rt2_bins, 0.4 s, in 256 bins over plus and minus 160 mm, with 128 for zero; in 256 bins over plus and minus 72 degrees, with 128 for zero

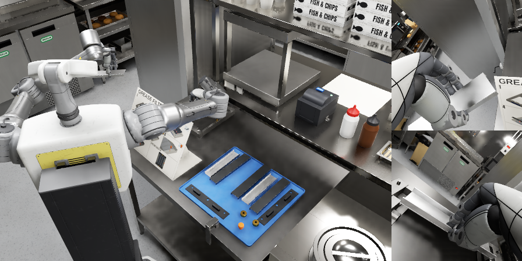R 726 -527 917, 26 13 -96, 81 51 29, 0, tips 18 44 133, 27 57 136, 7 58 135, -11 47 60. L 618 -122 1280, -1 0 -100, -95 31 1, 36, tips 14 -24 134, 26 -76 135, 7 -77 135, -11 -47 60. Base. Camera -872 -223 2113, 75 -14 -65, -22 -97 -5

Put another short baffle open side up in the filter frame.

0 128 128 121 128 128 128 254 128 128 128 128 128 128 128 128 128 128 128 128 128 128 128 128 128 128 201 128 128 128 128 128 128 128 128 128 128 128 128 128 128 128
